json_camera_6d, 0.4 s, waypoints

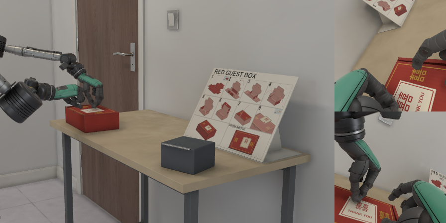R -341 -24 1737, 44 66 61, 77 -63 13, 11, tips 16 43 124, 21 93 125, 7 45 63, -10 43 56, -21 41 51. L -306 -27 1837, 5 99 13, -99 3 17, 0, tips 14 -44 123, 19 -51 125, 5 -47 124, -10 -43 56, -22 -41 51. Base. Camera 1146, 1 -98 -18
{"right": {"position": [-0.341, -0.024, 1.737], "rotation": [-0.470, -0.412, 0.781, 0.767, -0.628, 0.130], "gripper": 0.011, "thumb": [0.016, 0.043, 0.124], "index": [0.021, 0.093, 0.125], "middle": [0.007, 0.045, 0.063], "ring": [-0.010, 0.043, 0.056], "little": [-0.021, 0.041, 0.051]}, "left": {"position": [-0.306, -0.027, 1.837], "rotation": [-0.165, 0.132, -0.978, -0.985, 0.026, 0.169], "gripper": 0.000, "thumb": [0.014, -0.044, 0.123], "index": [0.019, -0.051, 0.125], "middle": [0.005, -0.047, 0.124], "ring": [-0.010, -0.043, 0.056], "little": [-0.022, -0.041, 0.051]}, "base": [0.000, 0.000, 0.000]}

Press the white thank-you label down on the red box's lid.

{"right": {"position": [-0.310, -0.025, 1.728], "rotation": [-0.542, -0.469, 0.697, 0.837, -0.374, 0.399], "gripper": 0.011, "thumb": [0.016, 0.042, 0.124], "index": [0.021, 0.094, 0.125], "middle": [0.007, 0.045, 0.063], "ring": [-0.010, 0.043, 0.056], "little": [-0.021, 0.041, 0.051]}, "left": {"position": [-0.303, -0.035, 1.857], "rotation": [-0.165, 0.133, -0.977, -0.985, 0.028, 0.170], "gripper": 0.000, "thumb": [0.019, -0.071, 0.109], "index": [0.020, -0.035, 0.118], "middle": [0.005, -0.036, 0.117], "ring": [-0.010, -0.043, 0.056], "little": [-0.022, -0.041, 0.051]}, "base": [0.000, 0.000, 0.000]}
